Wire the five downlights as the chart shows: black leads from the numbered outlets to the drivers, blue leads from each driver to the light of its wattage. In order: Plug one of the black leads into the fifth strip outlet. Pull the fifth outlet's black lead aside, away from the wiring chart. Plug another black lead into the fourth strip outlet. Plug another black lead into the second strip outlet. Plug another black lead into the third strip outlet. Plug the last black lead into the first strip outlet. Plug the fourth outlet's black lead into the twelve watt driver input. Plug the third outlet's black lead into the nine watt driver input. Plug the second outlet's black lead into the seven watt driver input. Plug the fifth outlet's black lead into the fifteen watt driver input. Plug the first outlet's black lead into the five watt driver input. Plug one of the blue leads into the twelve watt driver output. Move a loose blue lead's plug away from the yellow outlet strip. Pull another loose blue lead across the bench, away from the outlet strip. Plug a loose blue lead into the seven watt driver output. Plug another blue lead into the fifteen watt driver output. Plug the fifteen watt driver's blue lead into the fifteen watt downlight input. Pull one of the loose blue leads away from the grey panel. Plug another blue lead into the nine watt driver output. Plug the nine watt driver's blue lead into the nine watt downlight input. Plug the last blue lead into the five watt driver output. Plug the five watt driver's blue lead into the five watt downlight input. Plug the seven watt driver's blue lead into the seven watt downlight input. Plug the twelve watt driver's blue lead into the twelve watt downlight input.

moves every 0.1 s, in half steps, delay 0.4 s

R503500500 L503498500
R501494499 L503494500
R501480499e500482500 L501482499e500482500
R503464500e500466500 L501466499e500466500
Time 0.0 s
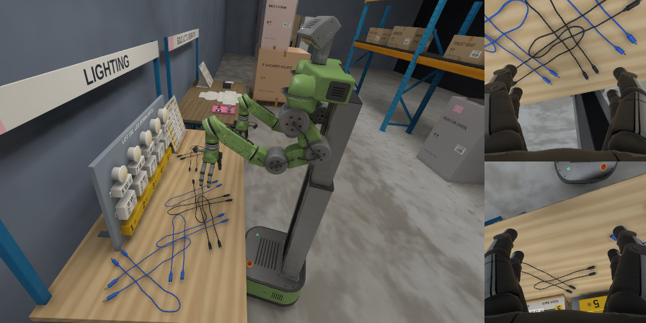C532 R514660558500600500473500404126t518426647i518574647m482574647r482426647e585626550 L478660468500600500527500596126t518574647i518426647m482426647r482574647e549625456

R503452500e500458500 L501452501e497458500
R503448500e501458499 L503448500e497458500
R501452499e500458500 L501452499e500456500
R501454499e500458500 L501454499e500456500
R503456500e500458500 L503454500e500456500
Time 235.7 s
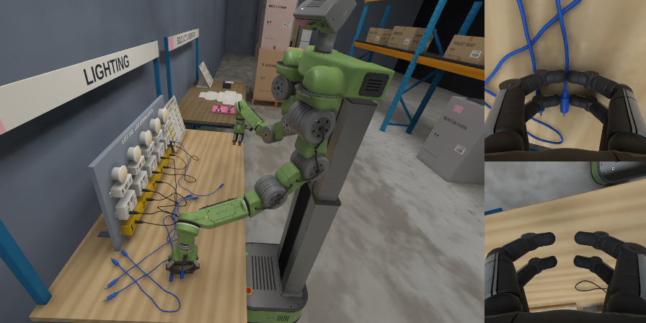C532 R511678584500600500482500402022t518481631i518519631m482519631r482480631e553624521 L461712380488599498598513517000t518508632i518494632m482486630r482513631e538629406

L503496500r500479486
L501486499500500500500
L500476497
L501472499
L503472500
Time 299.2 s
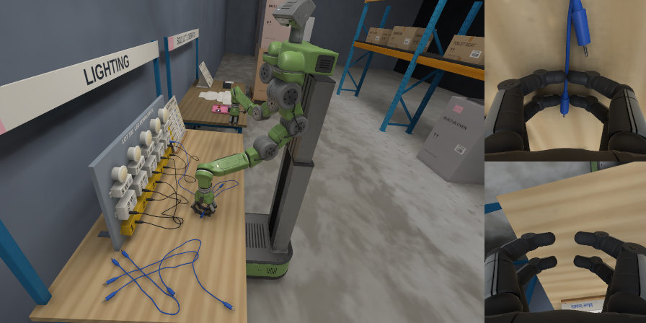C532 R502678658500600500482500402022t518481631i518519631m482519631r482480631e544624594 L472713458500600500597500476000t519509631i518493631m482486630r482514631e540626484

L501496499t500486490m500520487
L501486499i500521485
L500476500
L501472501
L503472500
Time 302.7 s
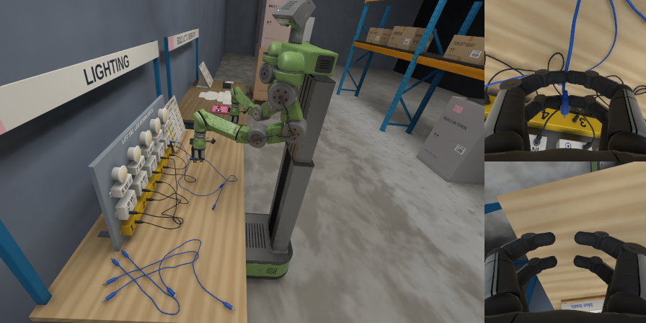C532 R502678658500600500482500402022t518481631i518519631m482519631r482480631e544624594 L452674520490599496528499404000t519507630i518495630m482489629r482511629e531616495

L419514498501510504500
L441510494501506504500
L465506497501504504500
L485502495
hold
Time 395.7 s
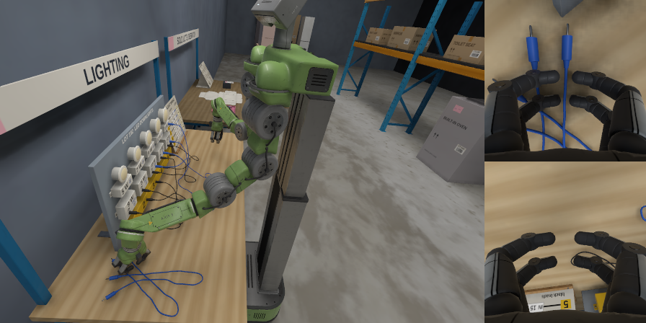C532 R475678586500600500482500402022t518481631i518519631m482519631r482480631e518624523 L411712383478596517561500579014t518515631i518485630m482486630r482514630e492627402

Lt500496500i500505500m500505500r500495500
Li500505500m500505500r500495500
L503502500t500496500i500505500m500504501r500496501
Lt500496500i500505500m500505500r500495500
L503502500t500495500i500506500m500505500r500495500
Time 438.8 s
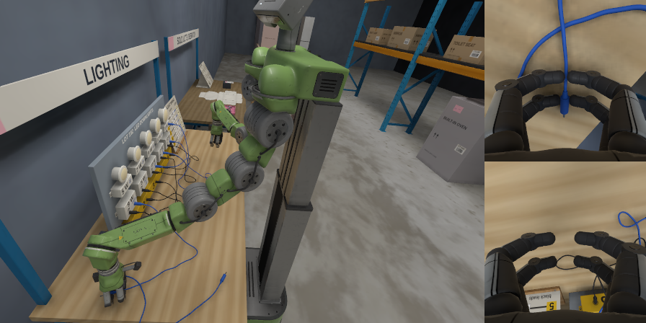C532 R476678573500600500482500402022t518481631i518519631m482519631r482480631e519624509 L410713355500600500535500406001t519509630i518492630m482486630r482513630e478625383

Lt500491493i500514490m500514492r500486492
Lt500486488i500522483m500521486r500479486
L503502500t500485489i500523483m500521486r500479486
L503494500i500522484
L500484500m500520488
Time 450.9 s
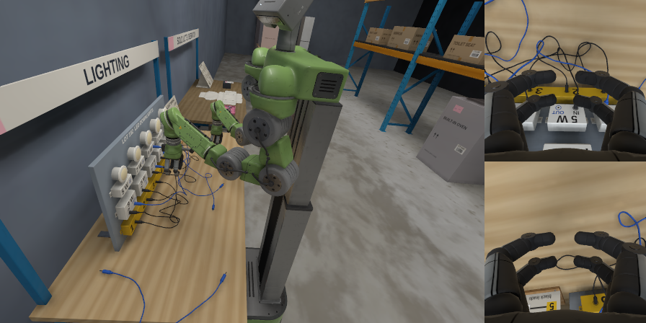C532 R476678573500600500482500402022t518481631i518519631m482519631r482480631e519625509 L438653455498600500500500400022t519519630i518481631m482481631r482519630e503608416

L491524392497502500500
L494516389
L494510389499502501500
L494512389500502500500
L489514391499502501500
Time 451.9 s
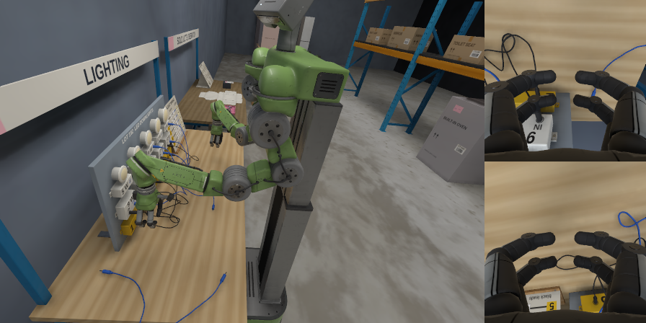C532 R476678573500600500482500402022t518481631i518519631m482519631r482480631e519625509 L430668396500600501497501400022t519519630i518481631m482481631r482519630e506618402

L433568450497506503500
L438578462498506504500
L445586475498504504500
L457584488497504503500
L468574497
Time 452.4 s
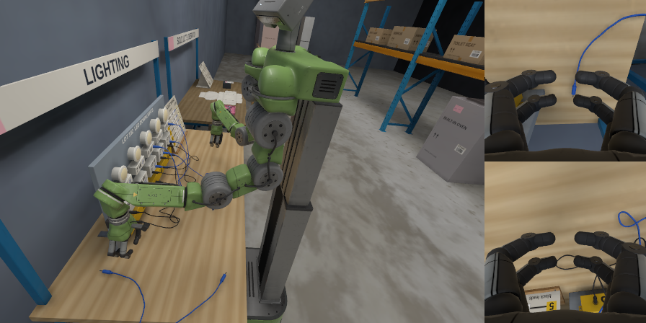C532 R476678573500600500482500402022t518481631i518519631m482519631r482480631e519625509 L412685375502600501491501400022t519519630i518481631m482481631r482519630e486621393

L479552500498502504500
L487532504
L494516503
hold
hold
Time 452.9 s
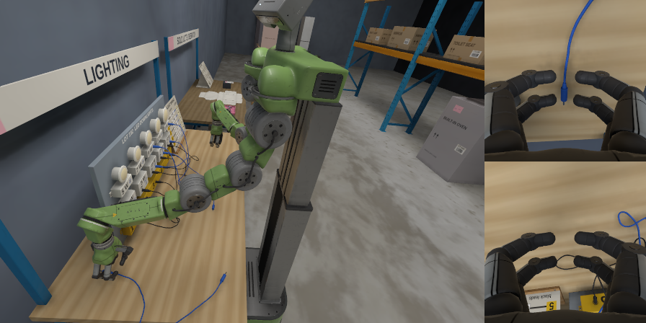C532 R476678573500600500482500402022t518481631i518519631m482519631r482480631e519625509 L402704371502600500487501401022t519519630i518481631m482481631r482519630e474621389

Le508518503
hold
hold
L501504501
L503510503
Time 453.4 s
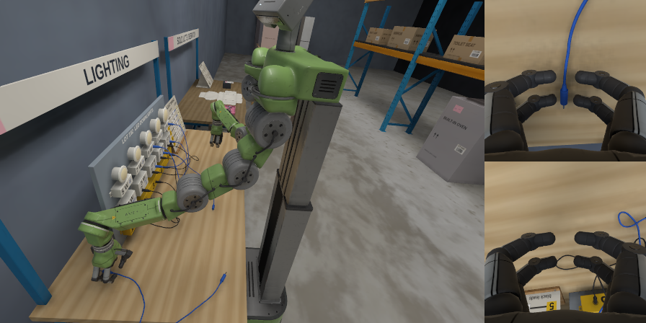C532 R476678573500600500482500402022t518481631i518519631m482519631r482480631e519625509 L400708371500600500487500401022t519519630i518481631m482481631r482519630e471621389

L503514503
L501516501
L501514499
L501508499
L503504500
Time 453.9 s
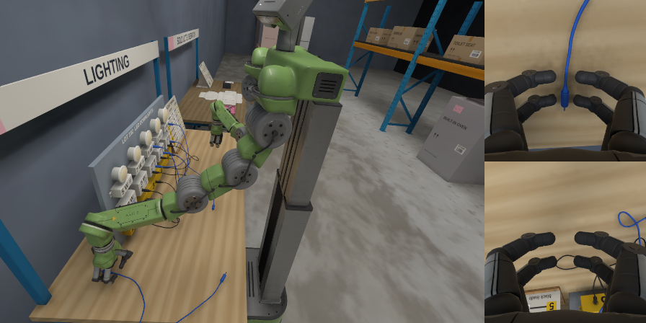C532 R476678573500600500482500402022t518481631i518519631m482519631r482480631e519625509 L400709372500600500487500401022t519519630i518481631m482481631r482519630e471622389

hold
hold
hold
hold
hold
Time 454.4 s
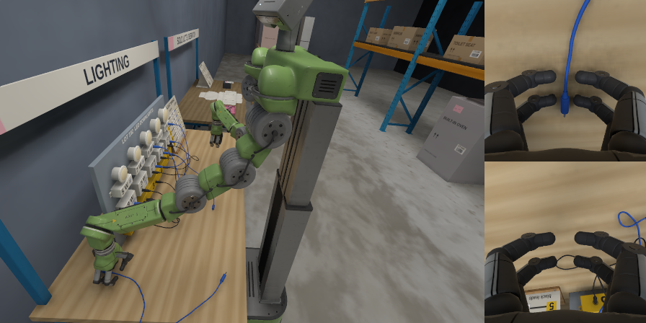C532 R476678573500600500482500402022t518481631i518519631m482519631r482480631e519625509 L400712372500600500487500401022t519519630i518481631m482481631r482519630e470622389

L501498501
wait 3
Lt500496500i500505500m500505500r500495500
L503500500
Lt500496500i500505500m500505500r500495500
Lt500497500i500505500m500505500r500495500
Lt500497500i500505500m500505500r500495500
Lt500497500i500505500m500505500r500495500
Lt500497501i500505500m500500499r500501500
Lt500496500i500505500m500500499r500501499
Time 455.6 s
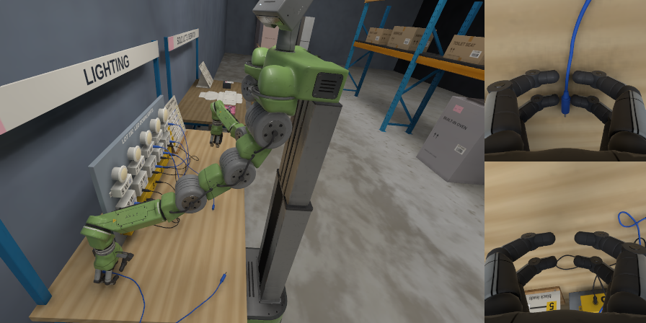C532 R476678573500600500482500402022t518481631i518519631m482519631r482480631e519625509 L400712372500600500487500401014t519515630i518485631m482485631r482515631e470622389

Lt500496500i500505500
Lt500496500i500504500
Lt500496500i500505500
Lt500495499i500506499
Lt500495499
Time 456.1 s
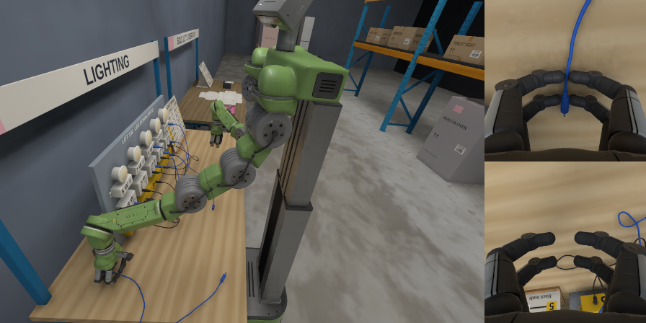C532 R476678573500600500482500402022t518481631i518519631m482519631r482480631e519625509 L400712372500600500487500401003t519511631i518492631m482487631r482514631e470622389

Lt500496497i500507496m500505498r500495498
Lt500490492i500516489m500514492r500486493
Lt500485487i500523481m500522486r500479486
L501494501t500484487i500525480m500522485r500478485
L500486503
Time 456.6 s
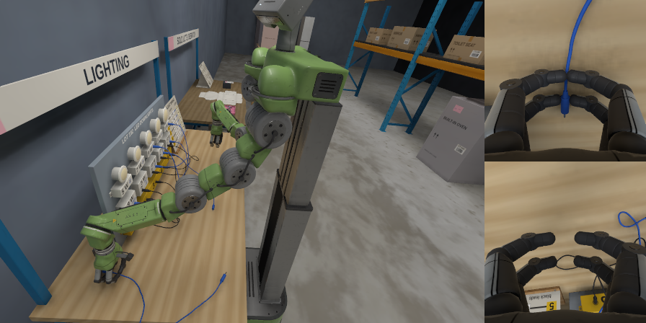C532 R476678573500600500482500402022t518481631i518519631m482519631r482480631e519625509 L400712372500600500487500401000t519508633i518494633m482487631r482514630e470622389

L500480503
L501474501
L503470500
L503472500
L503480500
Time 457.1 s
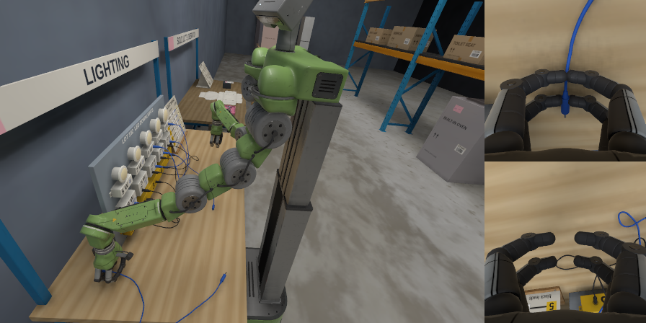C532 R476678573500600500482500402022t518481631i518519631m482519631r482480631e519625509 L400711372500600500487500401000t519508632i518495632m482490630r482512630e470622389

hold
L501496499
hold
hold
L504496499
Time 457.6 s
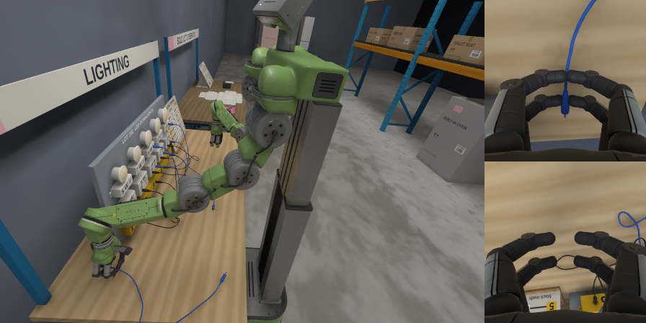C532 R476678573500600500482500402022t518481631i518519631m482519631r482480631e519625509 L400704372500600500487500401000t519508632i518495632m482490630r482512630e473622390

L514482498
L529464496500498500500
L547444495500496500500
L561426496500496500500
L566420504501496499500
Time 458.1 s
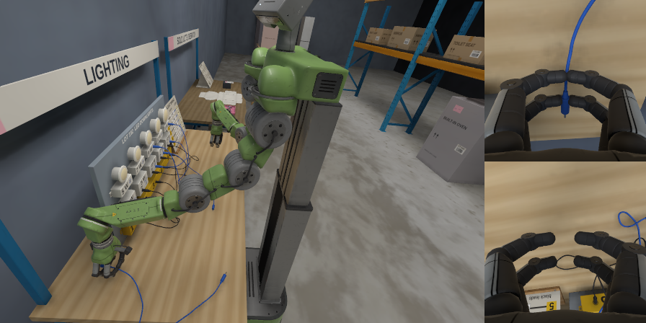C532 R476678573500600500482500402022t518481631i518519631m482519631r482480631e519625509 L400704372500600500487500401000t519508632i518495632m482490630r482512630e473622390

L564422517501494499500
L561426537
L556432552500496497500
L549440566502494496500
L545450576502494496500
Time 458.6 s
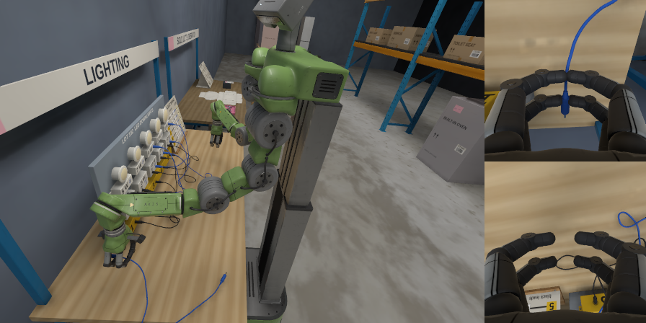C532 R476678573500600500482500402022t518481631i518519631m482519631r482480631e519625509 L414686372499600500491500400000t519508632i518495632m482490630r482512630e488625392

L539460587501496499500
L531468593501496499500
L522478599
L517488601501498499500
L512494602503496500500
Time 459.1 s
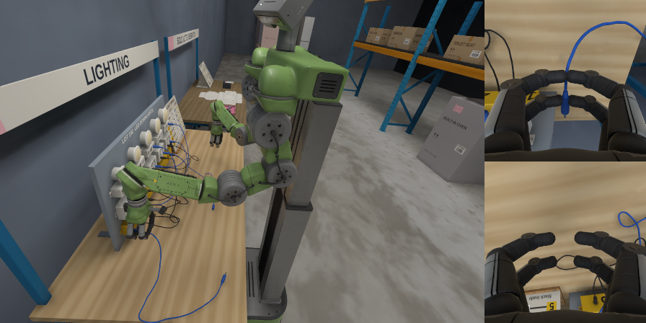C532 R476678573500600500482500402022t518481631i518519631m482519631r482480631e519625509 L428669389499600499496499400000t519508631i518495632m482490630r482512630e503621399

L511498604
L511500604501498501500
L514502604501498504500
L514504604503498506500
L515506603504500507500
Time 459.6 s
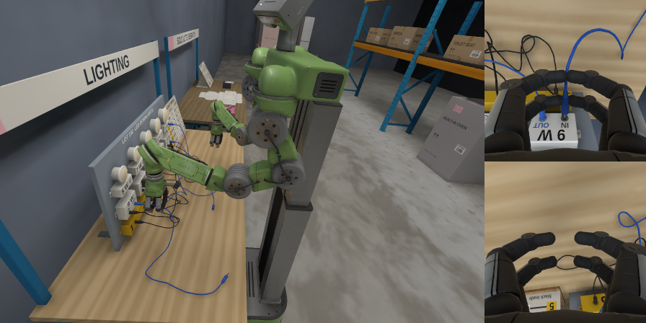C532 R476678573500600500482500402022t518481631i518519631m482519631r482480631e519625509 L432665416498600499499499400000t519508631i518495632m482490630r482512630e508617404

L511512601502500509500
L503518598501500510500
L477528581504500510500
L449540560502502509500
L438540533503502506500
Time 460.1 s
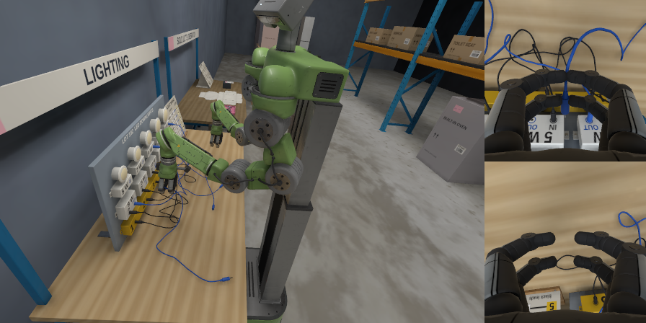C532 R476678573500600500482500402022t518481631i518519631m482519631r482480631e519625509 L435666445493600499500499400000t519508631i518495632m482490630r482512630e508617410

L440532511
L455522501503500503500
L470514497501500504500
hold
L499500499
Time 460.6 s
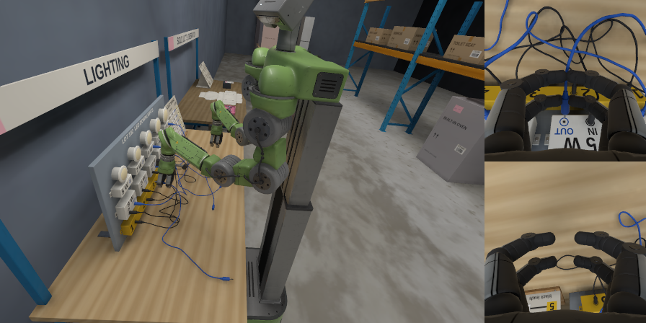C532 R476678573500600500482500402022t518481631i518519631m482519631r482480631e519625509 L425676462488599499499499400000t519508631i518495632m482490630r482512630e498618420

hold
hold
hold
hold
L502500496
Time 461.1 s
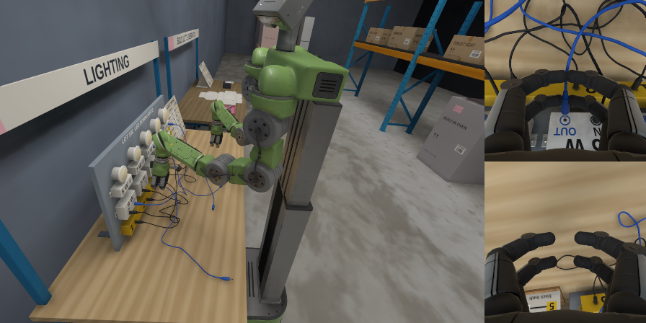C532 R476678573500600500482500402022t518481631i518519631m482519631r482480631e519625509 L419678462486599500499500400000t519508631i518495632m482490630r482512630e493619421

hold
hold
hold
L499498499
L496498498
L494498500
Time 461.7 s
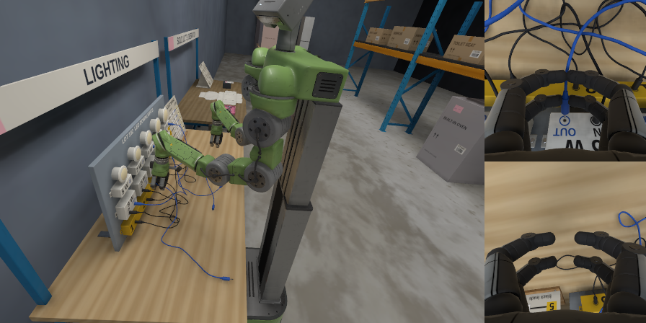C532 R476678573500600500482500402022t518481631i518519631m482519631r482480631e519625509 L419679462486599500499500400000t519508631i518495632m482490630r482512630e493619421

L493498498
L493496498
L496498498
L496498498
L496498498
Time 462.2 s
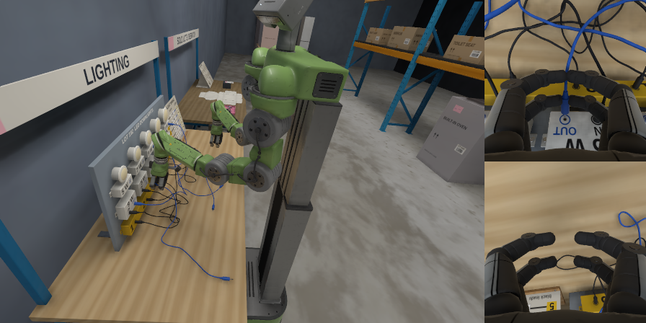C532 R476678573500600500482500402022t518481631i518519631m482519631r482480631e519625509 L417679462486599500499500400000t519508631i518495632m482490630r482512630e492619422

L496496498
L496494498
L496496498
L496496498
L496496498
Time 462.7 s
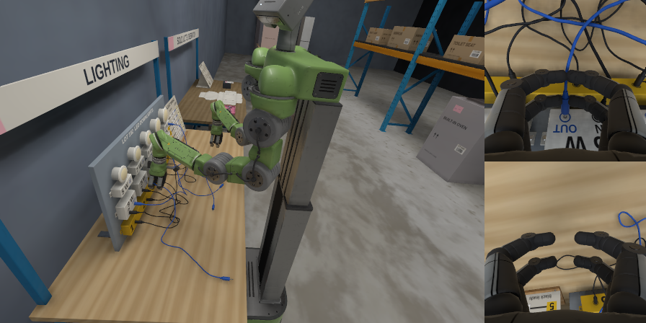C532 R476678573500600500482500402022t518481631i518519631m482519631r482480631e519625509 L416678462486599500499500400000t519508631i518495632m482490630r482512630e491618422

hold
hold
hold
L496494498
L496492498
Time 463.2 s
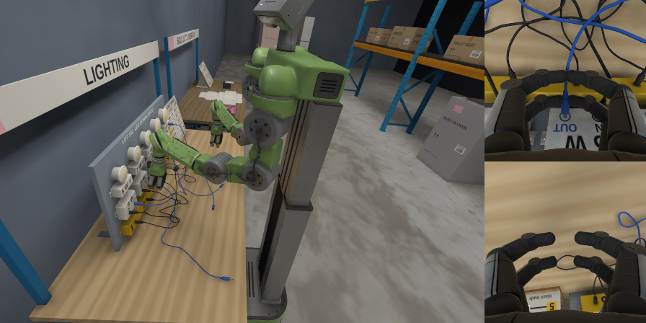C532 R476678573500600500482500402022t518481631i518519631m482519631r482480631e519625509 L416678462486599500499500400000t519508631i518495632m482490630r482512630e491618422

L494488500
L494488500
L493488498
L490492498
L489492499
L486490499
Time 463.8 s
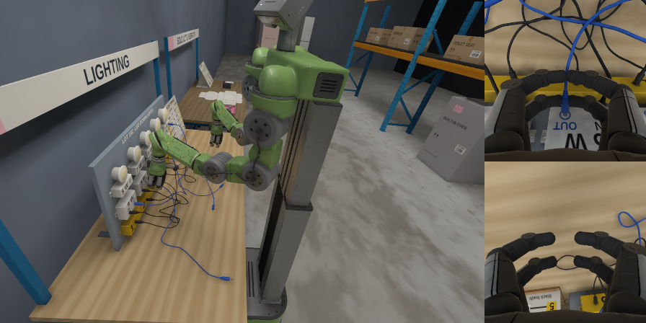C532 R476678573500600500482500402022t518481631i518519631m482519631r482480631e519625509 L415678462486599500499500400000t519508631i518495632m482490630r482512630e490618423

L483490499
L482490498
L480488499
L480490499
L483488499
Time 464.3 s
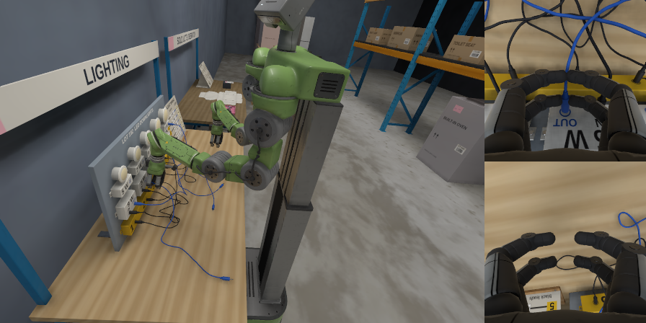C532 R476678573500600500482500402022t518481631i518519631m482519631r482480631e519625509 L414677462487599500499499400000t519508631i518495632m482490630r482512630e489617423

L486490499
L489492499
L494494500
L499496499
L501498499
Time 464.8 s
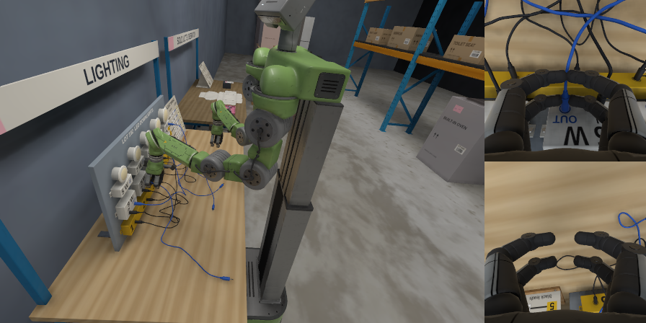C532 R477678573499600500482500402022t518481631i518519631m482519631r482480631e519625509 L413677462487599499499499400000t519508631i518495632m482489630r482512630e487616424

L504498499
hold
hold
hold
hold
